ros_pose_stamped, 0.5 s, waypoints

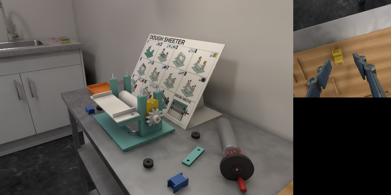R 440 -507 897, 0 1 -100, -1 100 1, 60. Base. Camera 186 -389 1171, 49 78 -40, 84 -54 -2
pose: {position: {x: 0.4395, y: -0.5068, z: 0.8971}, orientation: {x: -0.003, y: 1.000, z: 0.007, w: 0.001}}
gripper: {position: 0.0604}
base: {forward: 0.0000, left: 0.0000, turn_left: 0.000}

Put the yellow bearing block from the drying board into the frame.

pose: {position: {x: 0.4374, y: -0.5169, z: 0.8919}, orientation: {x: -0.002, y: 1.000, z: 0.002, w: 0.002}}
base: {forward: -0.0001, left: 0.0001, turn_left: 0.000}
